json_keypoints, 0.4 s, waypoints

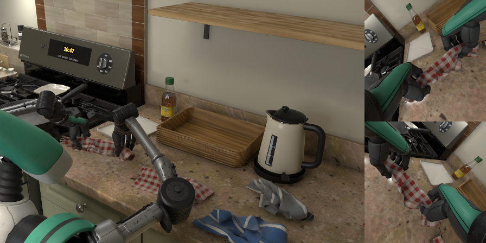R 574 54 968, -6 8 -99, 80 60 0, 1, tips 17 42 122, 21 58 125, 4 57 124, -13 53 122, -28 56 109. L 523 181 973, 2 -10 -100, -99 -12 -1, 8, tips 16 -39 123, 21 -61 124, 4 -63 124, -13 -61 122, -27 -62 110. Base. Camera -308 -752 1638, 77 48 -42, 54 -84 4
{"right": {"points": [581.5, 43.7, 1087.1, 566.1, 47.6, 967.7, 582.6, 60.1, 967.8], "thumb": [16.6, 41.6, 122.2], "index": [20.8, 58.0, 125.0], "middle": [4.3, 56.6, 124.5], "ring": [-12.7, 53.3, 121.9], "little": [-28.0, 55.5, 109.2]}, "left": {"points": [520.6, 192.2, 1092.2, 508.8, 179.1, 972.7, 536.6, 182.4, 972.9], "thumb": [16.4, -38.7, 122.6], "index": [20.9, -60.7, 124.2], "middle": [4.1, -62.8, 124.0], "ring": [-13.2, -61.2, 121.9], "little": [-27.3, -61.6, 109.5]}, "base": [0.0, 0.0, 0.000]}

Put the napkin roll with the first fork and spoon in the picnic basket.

{"right": {"points": [613.0, -66.1, 1149.5, 622.6, -55.8, 1030.0, 641.2, -49.4, 1033.7], "thumb": [15.9, 44.8, 121.1], "index": [20.6, 53.2, 123.4], "middle": [4.4, 55.8, 124.4], "ring": [-12.7, 53.9, 121.9]}, "left": {"points": [602.6, 94.9, 1156.3, 613.6, 87.3, 1036.7, 632.8, 83.2, 1040.4], "thumb": [16.9, -51.7, 117.7], "index": [20.6, -53.1, 121.6], "middle": [4.2, -61.0, 123.3], "ring": [-12.9, -59.2, 121.2], "little": [-27.2, -61.8, 109.4]}}
